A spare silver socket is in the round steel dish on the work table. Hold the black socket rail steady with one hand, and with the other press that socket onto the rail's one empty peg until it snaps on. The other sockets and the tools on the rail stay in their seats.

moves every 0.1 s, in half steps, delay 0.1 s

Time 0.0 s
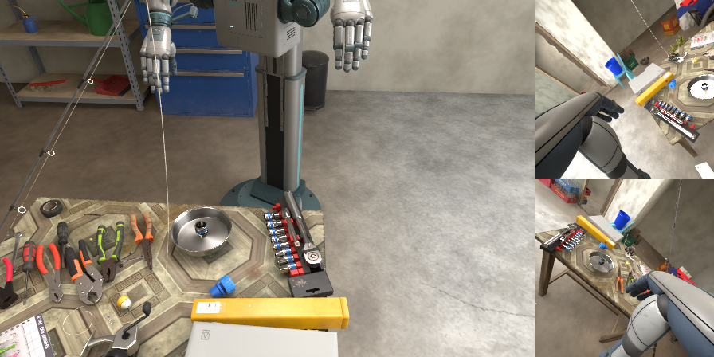C540 R433612489499600500497500400093t515490622i521603619m504605623r487605619l472601598e407525587 L540580449500600501504499600093t515510622i521397619m504395623r487394619l472398598e509515550

hold
Lm500501500
Li498500500m500515501r500508502l500502501
Li496500500m500539494r500536501l501519507
Li495500500m501558477r501558485l504543503
Lm502552466r503562465l508561482
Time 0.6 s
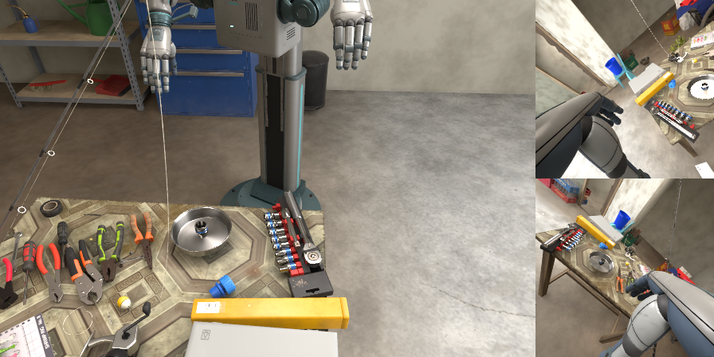C540 R433612489499600500497500400093t515490622i521603619m504605623r487605619l472601598e407525587 L540580449500600501504499600086t515510622i519397619m504421622r487416622l472409603e509515550

Lm502531470r504540462l509550468
Li499500500r503517471l507527470
Lm501503493l503507486
Ll501501495
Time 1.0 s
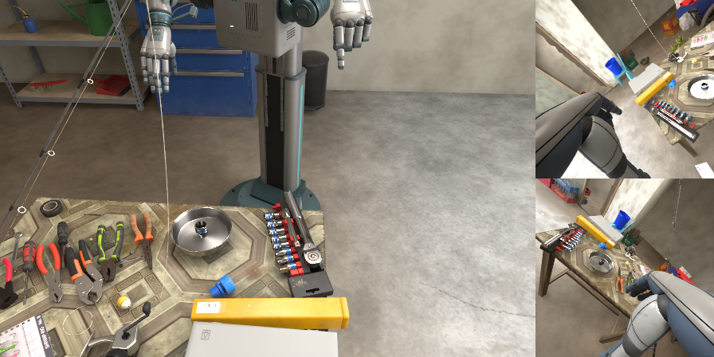C540 R433612489499600500497500400093t515490622i521603619m504605623r487605619l472601598e407525587 L540580449500600501504499600065t515510622i516397619m506463589r491468583l481467575e509515550

Rm500499500 Lr500501497l501501498
Ri498500500m500485501r500493502l500498501 Ll501501497
Ri496500500m500461494r500464501l501481507
Ri495500500m501442477r501442485l504457503
Rm502448466r503438464l509439482
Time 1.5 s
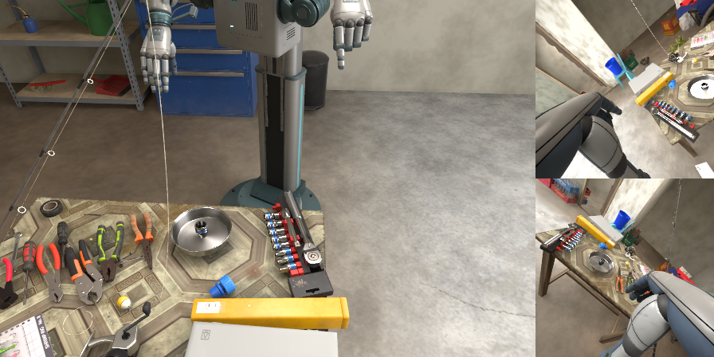C540 R433612489499600500497500400091t515490622i519603619m504589624r487595622l472597601e407525587 L540580449500600501504499600065t515510622i516397619m507463587r491469579l481468571e509515550

Rm502469470r504460461l509451468
Ri499500500m501488483r503483471l507473470
Rm501497493r501497489l503492483
Rm500499497r500499495
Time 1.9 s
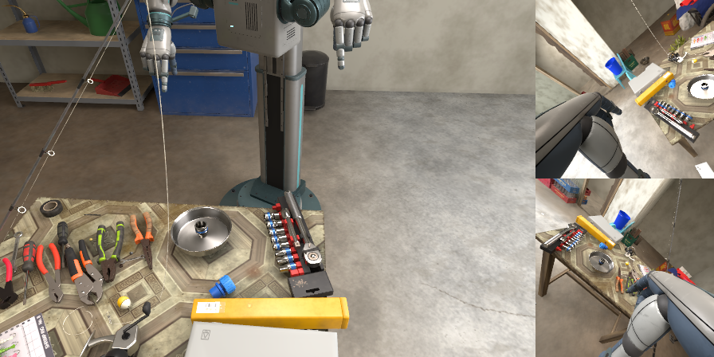C540 R433612489499600500497500400065t515490622i516603619m506537590r491533584l480535578e407525587 L540580449500600501504499600065t515510622i516397619m507463587r491469579l481468571e509515550

R500504500r500499497 L500504500
R500512500l501500498e500512500 L500512500e500512500
R500524500l501500499e499526502 L500522500e500526500
R500532500e499536502 L500532500e500536500
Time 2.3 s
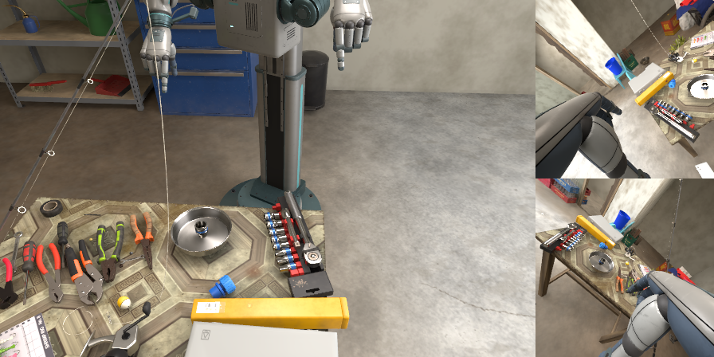C540 R433614489499600500497500400065t515490622i516603619m506537587r491532579l481532571e407526587 L540581449500600501504499600065t515510622i516397619m507463587r491469579l481468571e509516550

R500540500e500540500 L500542500e500540500
R500552500e504542495 L500552500e501542498
R500550500e504540495 L500550500e501540498
R500544500e501540498 L500544500e500540500
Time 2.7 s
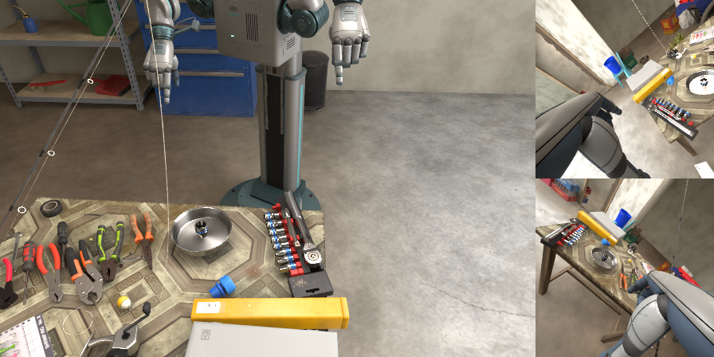C540 R433623489499600500497500400065t515490622i516603619m506537587r491532579l482532571e407534587 L540590449500600501504499600065t515510622i516397619m507463587r491469579l481468571e509525549

R500540500e500540500 L500540500e500540500
R500540500e500540500 L500540500e500540500
R500540500e500540500 L500540500e500540500
R500540500e500542500 L500540500e500542500
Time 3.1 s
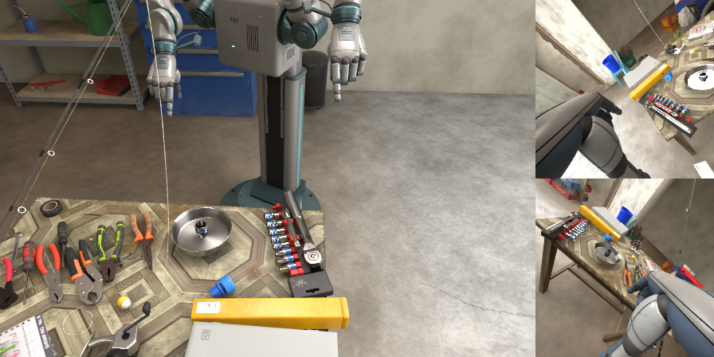C540 R433632489499600500497500400065t515490622i516603619m506537587r491532579l482532571e407543587 L540600449500600501504499600065t515510622i516397619m507463587r491469579l481468571e509534549

R500538500e500540500 L500538500e500540500
R500540500e500540500 L500540500e500540500
R500538500e500540500 L500538500e500540500
R500538500e500540500 L500538500e500540500
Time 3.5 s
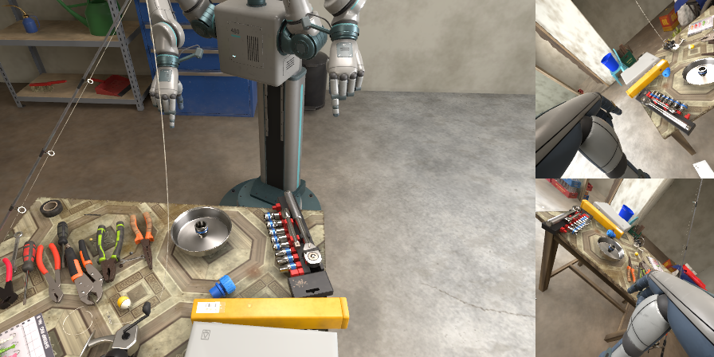C540 R433641489499600500497500400065t515490622i516603619m506537587r491532579l482532571e407552587 L540609449500600501504499600065t515510622i516397619m507463587r491469579l481468571e509543549

R500542500e500542500 L500540500e500540500
R500542500e500540500 L500540500e500540500
R500540500e500540500 L500540500e500540500
R500538500e499540502 L500538500e500540500
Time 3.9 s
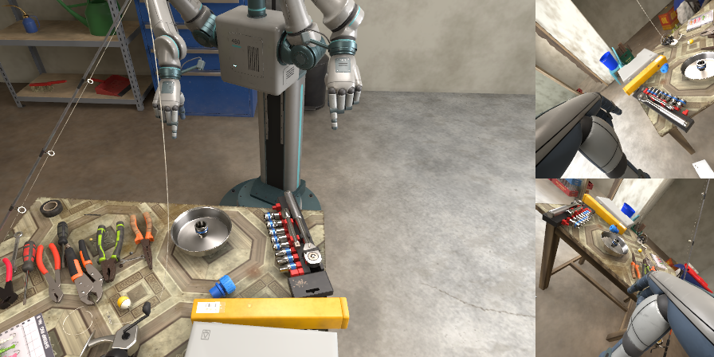C540 R433650489500600500497500400065t515490622i516603619m506537587r491532579l482532571e407561587 L540618449500600501504499600065t515510622i516397619m507463587r491469579l481468571e509552549

R500536500e499540502 L500538500e500540500
R500532500e498542504 L500534500e499542502
R500524500e496538505 L500524500e499536502
R500512500e497520503 L500510500e499518502
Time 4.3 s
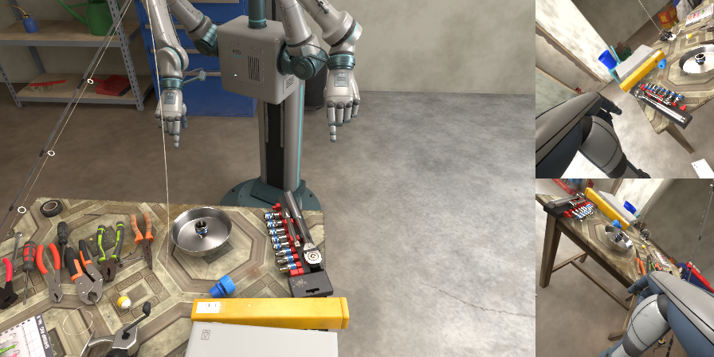C540 R433658489499600500497500400065t515490622i516603619m506537587r491532579l482532571e407570587 L540626449500600501504499600065t515510622i516397619m507463587r491469579l481468571e509561550

hold
hold
hold
hold
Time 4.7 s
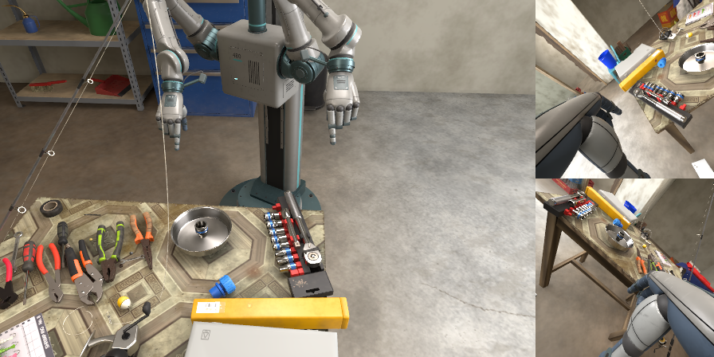C540 R433660489499600500497500400065t515490622i516603619m506537587r491532579l482532571e407572588 L540627449500600501504499600065t515510622i516397619m507463587r491469579l481468571e509563550

Re485510500
R502500501e461528499
Re446542499
Re442550498
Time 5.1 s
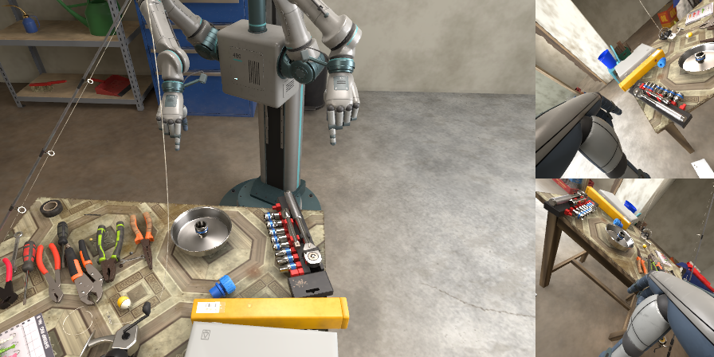C540 R433660489499600500497500400065t515490622i516603619m506537587r491532579l482532571e403575587 L540628449500600501504499600065t515510622i516397619m507463587r491469579l481468571e509563550

Re448552495
Re452554495
Re455558494
Re459560494
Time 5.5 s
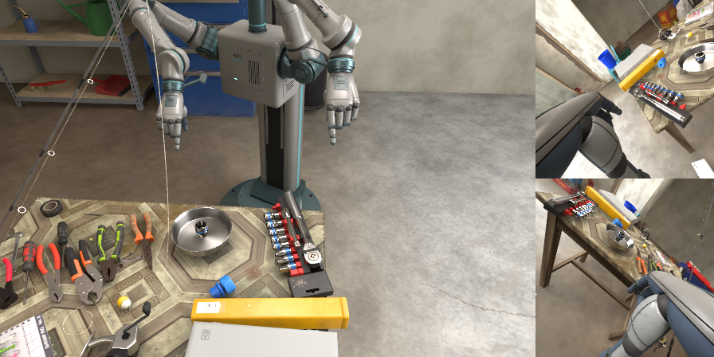C540 R433660489499600500496500400065t515490622i516603619m506537587r491532579l482532571e391587587 L540628449500600501504499600065t515510622i516397619m507463587r491469579l481468571e509563550

R500500500e463562491
R502498494499498502500t500507500i500494502e472554488 L498502499500504500500t500493500i500506502
R510498480494490508500t500512500i499489503e492530477 L491510496498516499500t500493502m500501499r500500499e509496495
R519498465491484516500t500512500i499489503e511506468 L485516494496528498500t500475502i500522504m500502496r500501496l501500497e512496492
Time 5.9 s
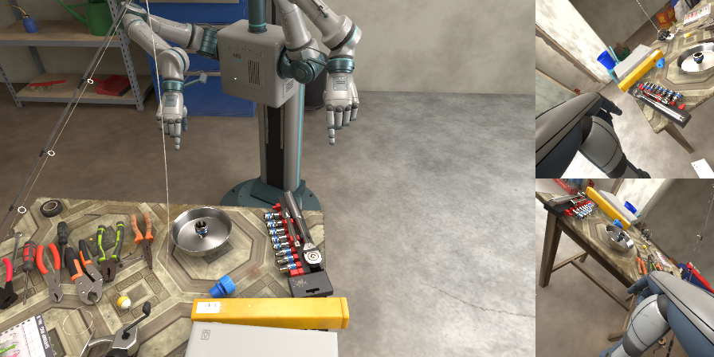C540 R433660488498600500498500400060t515493622i516600620m506537587r491532579l482532571e383599585 L540628449500600500507500600060t515507622i516400620m507463587r491469579l481468571e510563550

R526496454488480519500t500511500i500489502 L483520495497534497500t500497499i500504501m499500500r500500499l501500500e517496490
R528496449487478521500t500512500i500488502 L481520494497534497500t500502498i500501500m500500501e521496487
R526496448487476521500t500511500i500490501 L481518494496534498500t500506498m500499502e521494485
R525496450487478521500t500507500r500500499 L481518494496534498500e522496483
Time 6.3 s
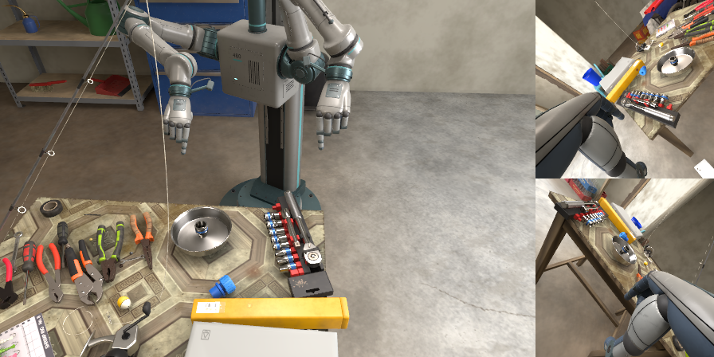C540 R438659478484598490514492401038t515508622i515586623m506536587r491532579l482532571e387600576 L536632448502600498532502595049t515500622i516407621m506464586r491469578l482468570e513562548

R527496451487478521500t501521497i501480499m500499497r500499496l501499498 L481518494496534498500e525496482
R527496451487476521500t500497500i500499500m501500500r500500499l501500500 L483518495496534498500e525496482
R525496450485478520500t500496500m500500501l500500501 L483518495497534497500e518500477
R525496450485478520500t500494500i500503500l500501501 L481518494499534497500e509504473
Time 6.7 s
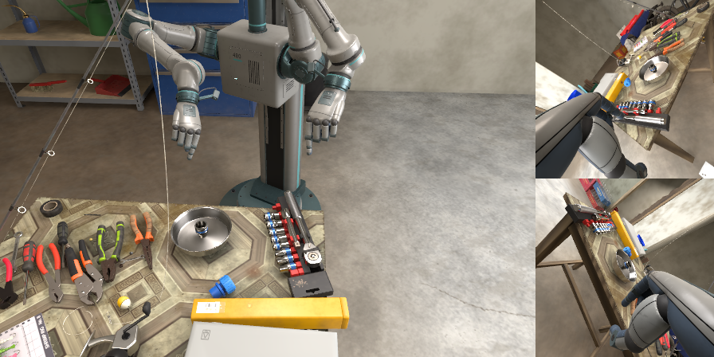C540 R443658468473594479531487406017t516522621i516572623m506536585r491531577l482532569e393601567 L532635446503600494553503585049t515499622i516406621m506464587r491469578l482468570e518561544

R525496450487476521500t500499500i500504500 L481518494498534499500e502506470
R525496450487478521500 L481520494496534498500e500506470
R525496450485478520500 L481518494497534497500e497508471
R525498450485476520500t500499500 L483518495497534497500e496510468
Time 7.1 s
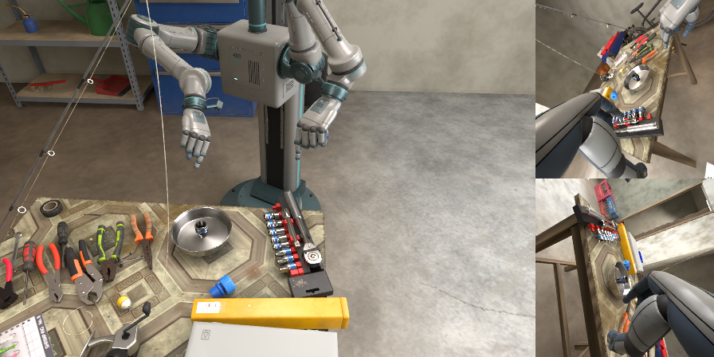C540 R449656454463585462551484415029t515515622i516580623m506536587r491532578l482532570e398603560 L527640445503600491576504565049t515499622i516406621m506464587r491469578l482468570e518562538

R524498449487476521500 L483518495496534498500e494512467
R524498449487478521500 L481518494496534498500e494512467
R523496451485478520500 L481520494497534497500e504510469
R523496451485478520500 L483520495499534497500e513508473
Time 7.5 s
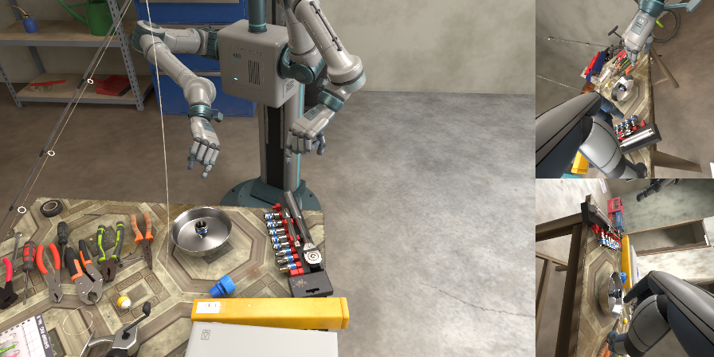C540 R454656444459576449565486426030t515514622i516581623m506536587r491532578l482532570e404605554 L524643444502599488589503546049t515499622i516406621m506464587r491469578l482468570e517565531

R525498450487478521500 L483518495496534498500e516508472
R525496450487478521500 L483518495496534498500e513508473
R524496449485476520500 L481518494497534497500
R520500448485476520500 L481520494497536497500
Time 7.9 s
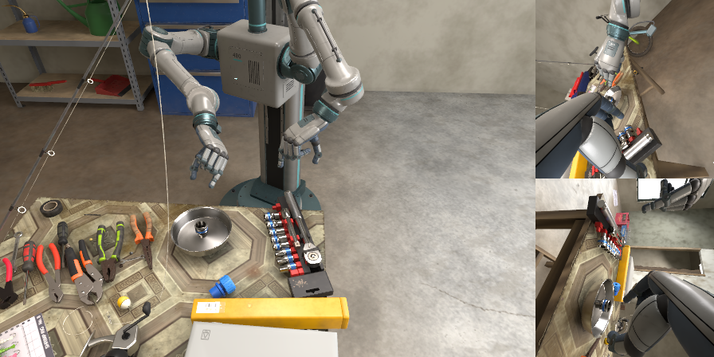C540 R460654431458562433580491441030t515514622i516581623m506536587r491532578l482532570e411608548 L519648442501599485598502518049t515499622i516406621m506464587r491469578l482468570e520566525

R518506442487478521500 L481524494498534499500
R515514439488480519500e551528472 L482532492498532499500
R504526443492486514500e546542474 L485544489497526497500
R491534449495492507500e542546478 L488552488499520497500
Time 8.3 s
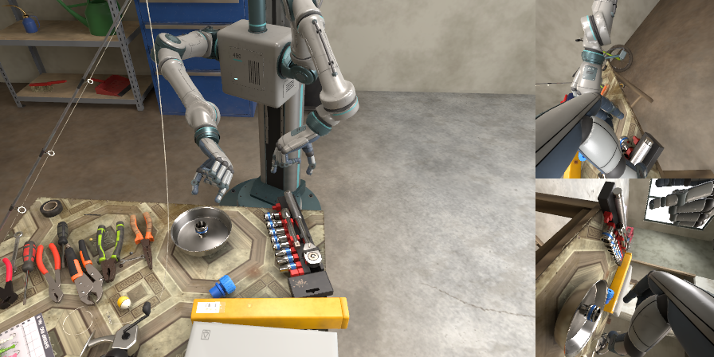C540 R463655420461550423589498454030t515514622i516581623m506536587r491532578l482532570e421612542 L515653441498599484600501495049t515499622i516406621m506464587r491469578l482468570e522569518

R486532461497496503500e533540483 L493548491498512499500
R489524476 L499536493
R494512489 L499518497
hold
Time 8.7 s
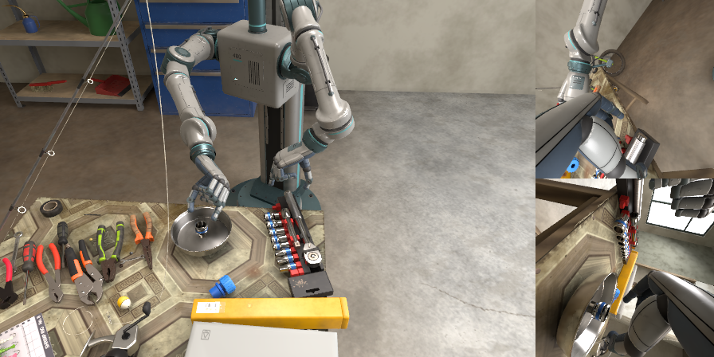C540 R461662411462547420591500457030t515514622i516581623m506536587r491532578l482532570e429621538 L514663439498598483599500486049t515499622i516406621m506464587r491469578l482468570e522574512

R500500500
hold
hold
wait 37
R498508495t500504500i500495500 L499516497t500495500i500499500
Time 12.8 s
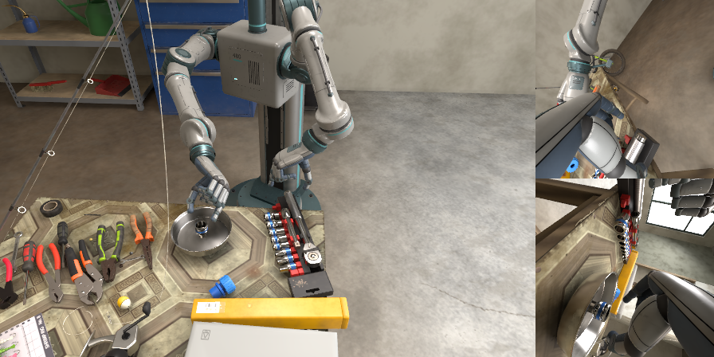C540 R461662411462547420591500458030t515514622i516581623m506536587r491532578l482532570e429622538 L514663439498598483599500486049t515499622i516406621m506464587r491469578l482468570e522574512

R498518490 L500534494e495516481
R497524486t500504500 L499542491e493520475
R497524486i500495500 L498542490t500497500i500502500
R496520490 L499536493t500497500i500503501
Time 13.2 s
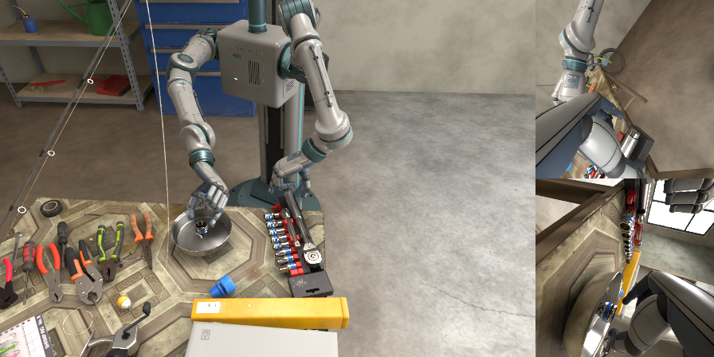C540 R461666408462547420591500458024t515518622i516576623m506536587r491532578l482532570e431626537 L513671438498598483599500486045t515495622i516405621m506464587r491469578l482468570e521577508

R497516492t500497500i500499500 L500528494
R498510495t500508499i500490499m500499498r500499498l501500500 L499516497i499500500
R499504497t499502500i499499500m500500499r500499500l501500501 Lt500499500i499503500
Rt500503500m500501500 Lt500499500i500504501
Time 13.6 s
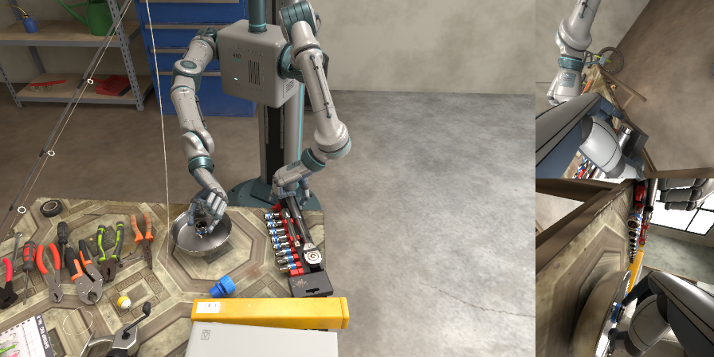C540 R460669407462547420590500457018t515520622i516570623m506536586r491531578l482532570e434631537 L513676436498598483599500486042t515492622i515408622m506464587r491469578l482468570e522580505

Rt500505499i500497499m500500501l500500501 Lt500504500
Rt500502500i500501500m500500501 L500500500502500501500t500504500i500506501
Rr500500499 Li500504501
Rt500503501i500500501 Li500505500
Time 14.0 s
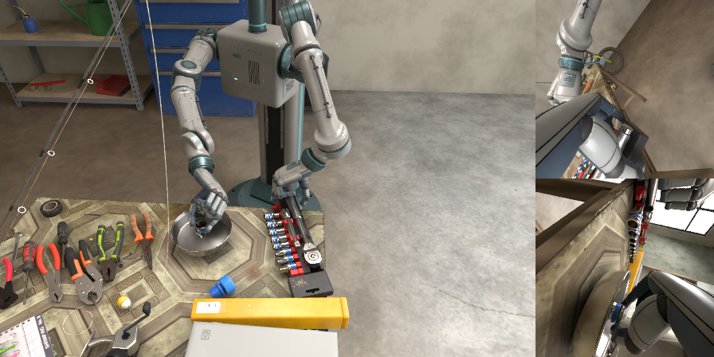C540 R460669407462547420590500457014t515524621i515569623m506536587r491531579l482532570e434632537 L513676437497599483599500486041t515495622i515414623m506464587r491469578l482468570e522580505

Ri500497500 Li500505500
Rt500504500i500495499 Li500506500
Rt500505500i500494499 Li500508500
Rt500502500i500498500 Li500507500
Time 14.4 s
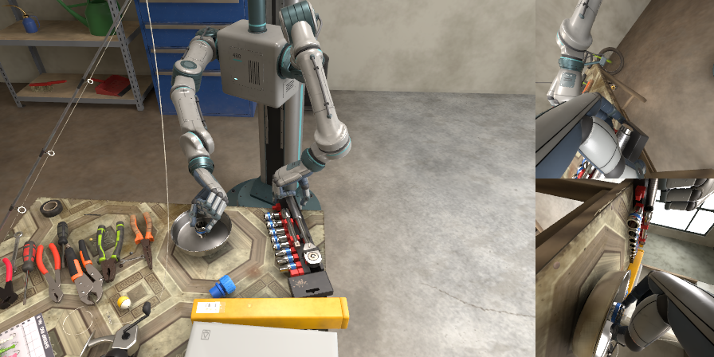C540 R460669407462547420590500457011t515526622i515568623m506536587r491531578l481532570e434631537 L513676437497599483599500486039t515495622i515419623m506464587r491469578l482468570e522580505

Rt501517495i502484497m500499497r500500497l501500498 Lt500498500i500503500
Rt503530487i505470490m500498496r500499496l502499496 Lt501488500i501512500m500501498r500501498l501500499
Rt505537481i507462484m500498496r500499496 Lt502474497i503526496m500502496r500501496l501500497
Rm500498496r500499496l502500496 Lt503463492i505539490m500502496l502501496
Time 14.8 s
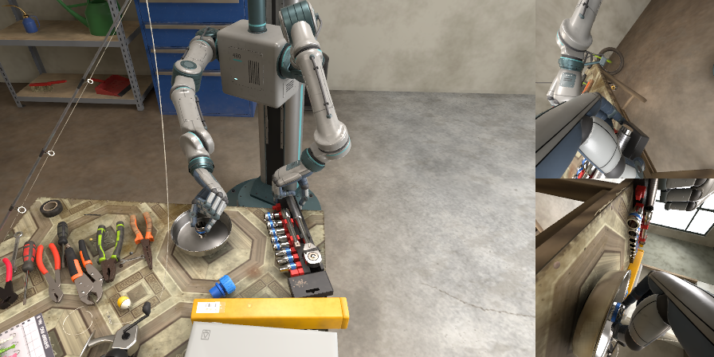C540 R460669407462547420590500457007t515529622i516566623m506535584r491531576l482531568e434631537 L513676437497599483599500486030t515490622i516425623m506464586r491469577l482468570e522580505

Rt505536482i506461484m501498496r500499496l502500496 Lt502465491i504536489m500502496r500501496l502501496
Rm501499496r500499496 Lt502461487i506540485m500502496r500501496l502500496
Rm500499496r500499496l501499496 L500500500500500500500t502461487i505541485m500502496r500501496l501500496
Rm500499496r500499496l500499496 L499502502i501540485m500501496r500501496l501501496
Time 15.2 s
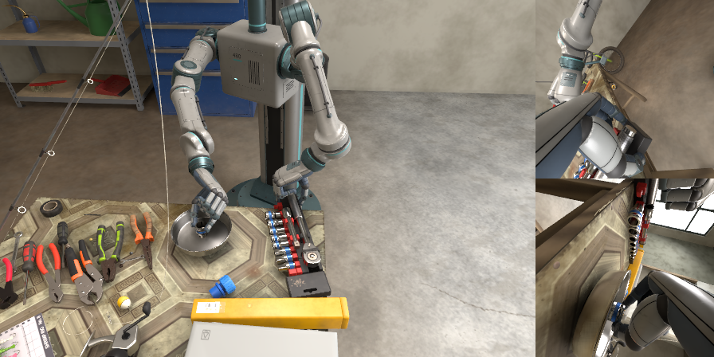C540 R460669407462547420590500457005t515529622i515566623m507533579r492529572l484531563e434631537 L513675436498599483599500486025t518487622i519428623m506467581r492470573l483469564e522580505

Rm500499496r500499496 Lm500501496r500501496l501501496
R500496500501500498500m500499496r500499496l500500497 Lm500501496r500501496l501500496
R500476500502502494500m500499496r500499496 Lm500501496r500501496
R500456500505504489500 Lm500501496r500501496
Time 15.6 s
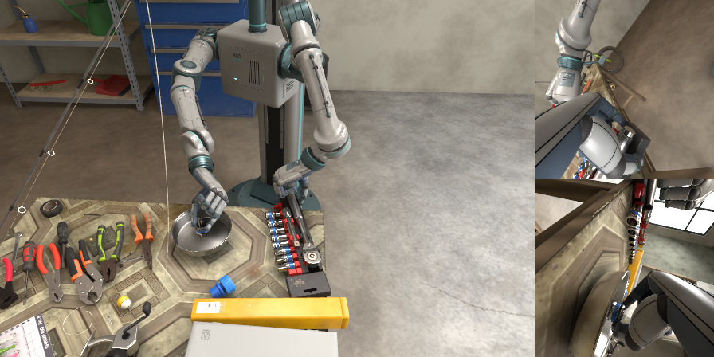C540 R460668407463548420590499457005t515529622i515566623m507532575r492528568l483530559e434631537 L513675437498599483599499486024t516487623i516428623m507468576r492471569l484470559e521580505

R506446502510508482500m500500497r500500497l500501499 Lm500500496r500500496l500499498
R510450506512512477500
R517464511513514473500
R521482513514514471500m500501498r500501498l501500500 Lm500499498r500499497
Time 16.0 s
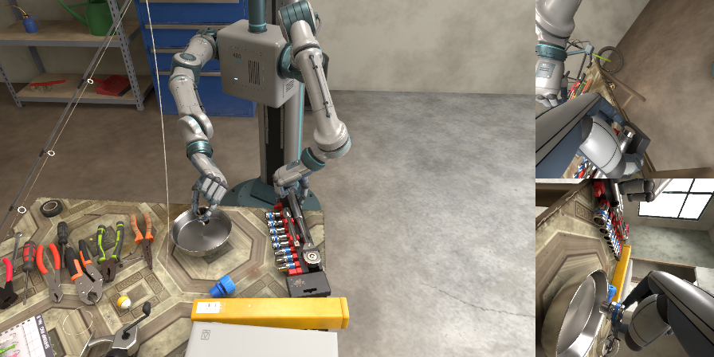C540 R462658408465559427586490450005t515529622i515566623m507532572r492528565l483531557e435626537 L513675437498599483599499486024t516487623i516428623m507468572r492472565l483469557e521580505

R522494514514514471500
R523498516516514472500
R523500518516516472500
R523500516515516469500
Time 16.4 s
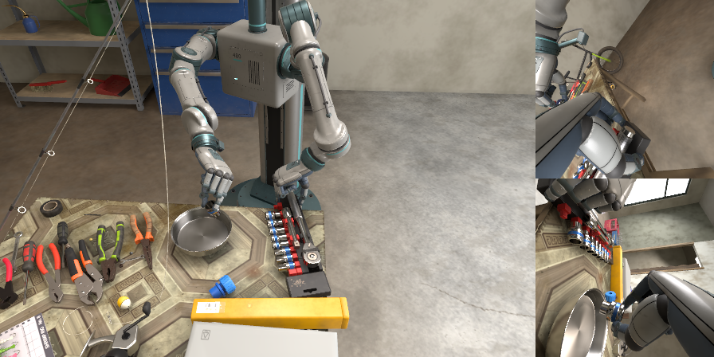C540 R467657412472573438576478439005t515529622i515566623m507533570r492529565l483531556e435621537 L513675437498599483599499486024t516487623i516428623m507467570r492471564l483469556e521580505

R523502516515514469500
R523502518514514471500e493492501
R521504517516514472500
R522502516517514470500
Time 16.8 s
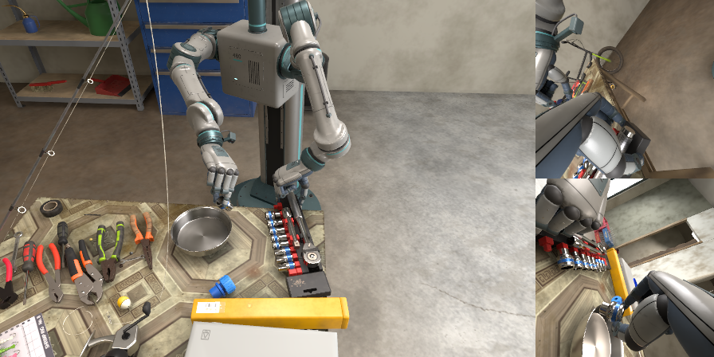C540 R472657417483585449563470428005t515529622i515566623m507533570r492529565l483531556e434618538 L513675437498599483599499486024t516487623i516428623m507467570r492471564l483469556e521580505

R523502516515514469500
R523502518514516471500
R521502517514514471500
R523504516516514472500
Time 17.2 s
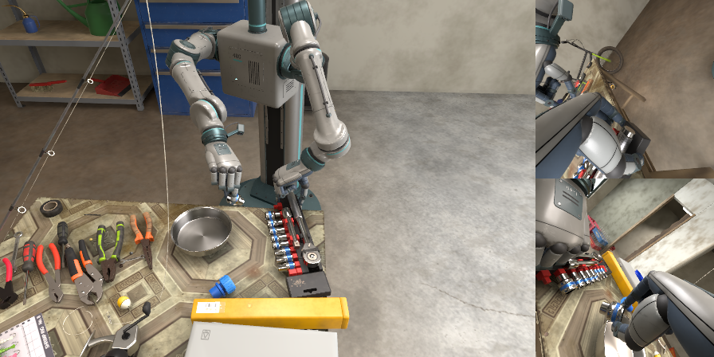C540 R478658421498592461547466418005t515529622i515566623m507533570r492529565l483531556e433616539 L513675437498599483599499486024t516487623i516428623m507467570r492471564l483469556e521580505

R522506516516514472500
R523510516514514471500
R521516517514516471500
R521522517516514472500e491502501
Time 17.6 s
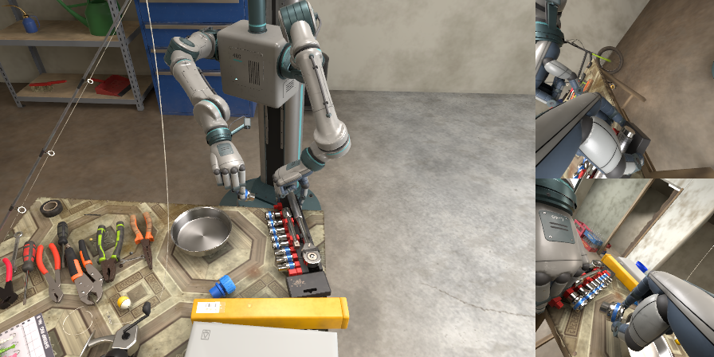C540 R484660425515594470530467410005t515529622i515566623m507533570r492529565l483531556e433614539 L513675437498599483599499486024t516487623i516428623m507467570r492471564l483469556e521580505

R521532517517514470500e489508500
R520540515514514471500e494508498
R520538515512512477500e496508498
R517530511510510482500
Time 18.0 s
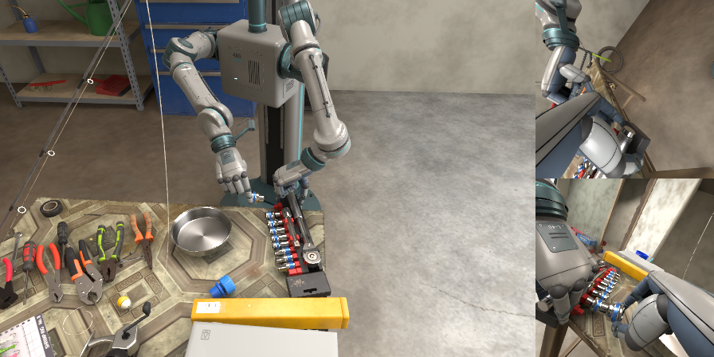C540 R489667429532592479513473405005t515529622i515566623m507533570r492529565l483531556e431615539 L513675437498599483599499486024t516487623i516428623m507467570r492471564l483469556e521580505

R507518505505506489500
hold
hold
R500500500 Lt501461486
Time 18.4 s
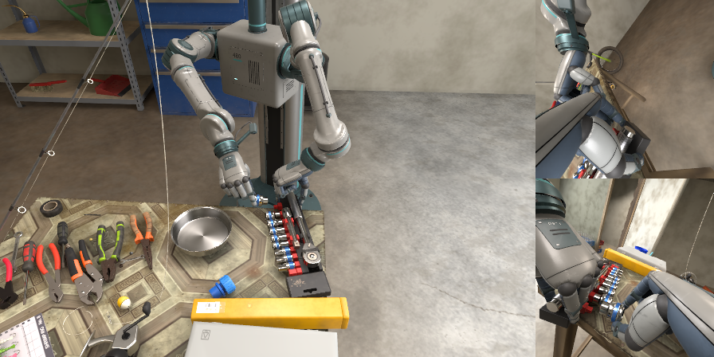C540 R491670430538590480508475403005t515529622i515566623m507533570r492529565l483531556e431616539 L513675437498599483599499486024t516487623i516428623m507467570r492471564l483469556e521580505

R506510500501502498500
R511520500500504496500
R513526499500504496500
R512524498500504496500
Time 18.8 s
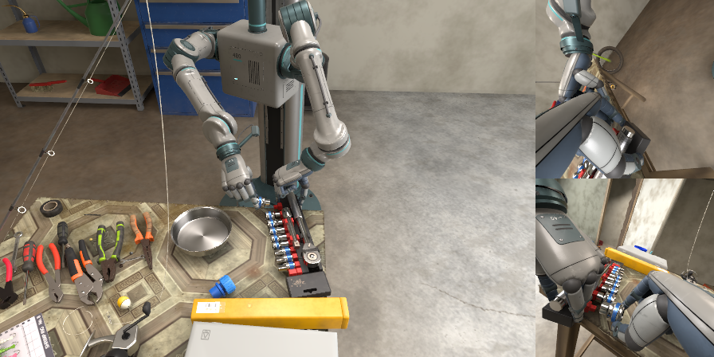C540 R492673430539590479506475403005t515529622i515566623m507533570r492529565l483531556e432616539 L513675437498599483599499486024t516487623i516428623m507467570r492471564l483469556e521580505

R511516500500502496500
R509506499
R506502500
R504502500
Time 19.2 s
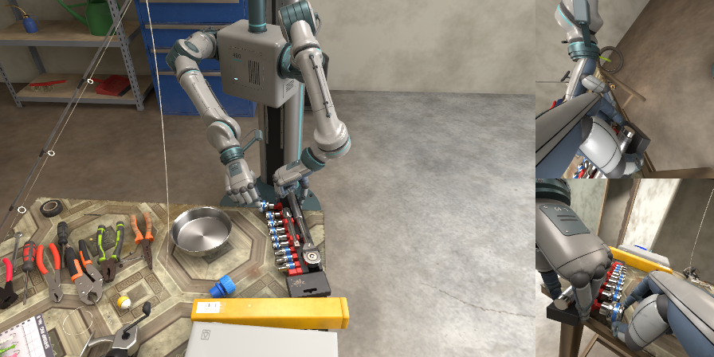C540 R495676430541589479504475403005t515529622i515566623m507533570r492529565l483531556e434616538 L513675437498599483599499486024t516487623i516428623m507467570r492471564l483469556e521580505

hold
R501502498
R503502497
R503504497501500498500
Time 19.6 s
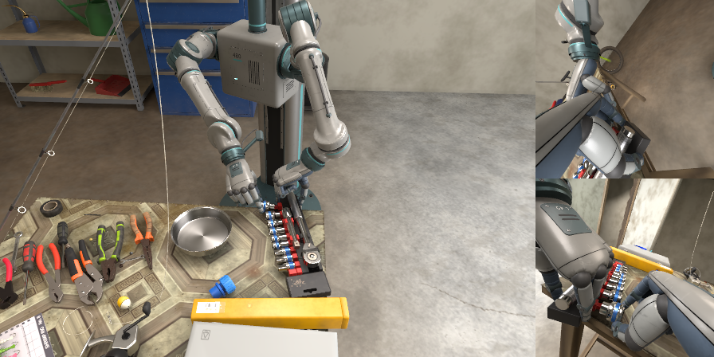C540 R495676430541589479504475403005t515529622i515566623m507533570r492529565l483531556e435616538 L513675437498599483599499486024t516487623i516428623m507467570r492471564l483469556e521580505

R503504499502496490500
R501504498501490483500
R502504496501488483500
R502504496503490488500
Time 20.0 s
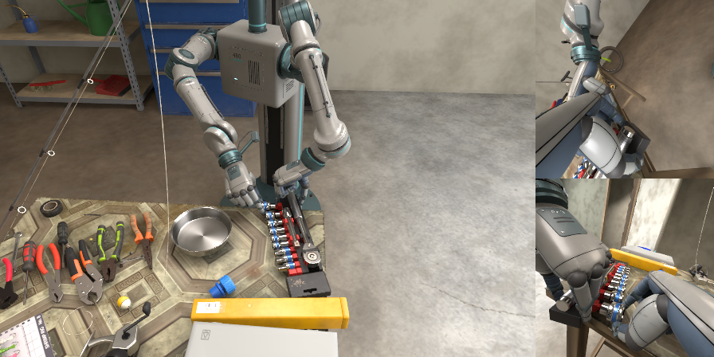C540 R496676430547586481506475403005t515529622i515566623m507533570r492529565l483531556e432622538 L513675437498599483599499486024t516487623i516428623m507467570r492471564l483469556e521580505

R502502496500492494500
hold
hold
hold
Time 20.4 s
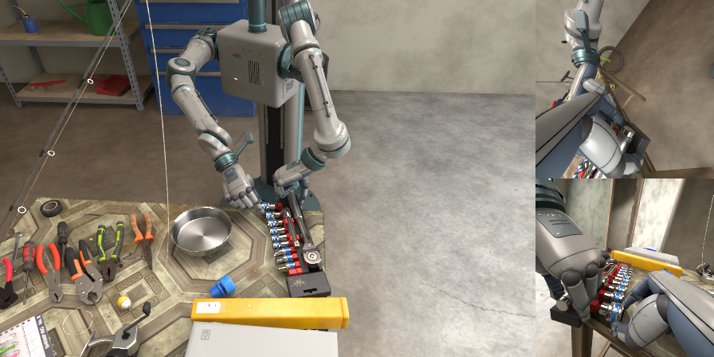C540 R495677429553583484509475404006t515529622i515565623m507533570r492529565l483531556e430630538 L513675437498599483599499486024t516487623i516428623m507467570r492471564l483469556e521580505

Rt502520493i503480495
R503500499t500501500i500501500r500500499
Rt500498500i500502500r500500499
Rt500496499i500504500r499500500
Rt501490499i500509500m500500503r500500503l500500502
Ri500510500m500501510r500501506l499500505
